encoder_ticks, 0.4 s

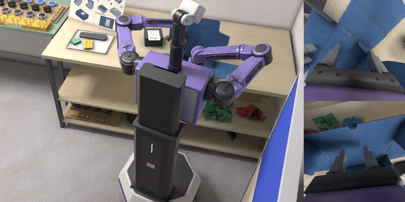R joints 113 26 67 126 -86 -75 111, 416 -4 787, 40 15 -90, -26 96 4, 49. L joints 101 41 83 103 -49 -107 48, 491 132 824, 2 1 -100, 74 67 2, 76. Torso joints 581. Base. Camera -1125 -387 2081, 65 27 -71, 42 -90 4
3331,2346,2814,3481,1070,1194,3315,49,3192,2510,2996,3225,1485,831,2600,76,581,0,0,2048

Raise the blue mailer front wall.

3278,2243,2855,3546,987,1247,3475,0,3181,2510,2996,3215,1491,836,2586,76,581,0,0,2048
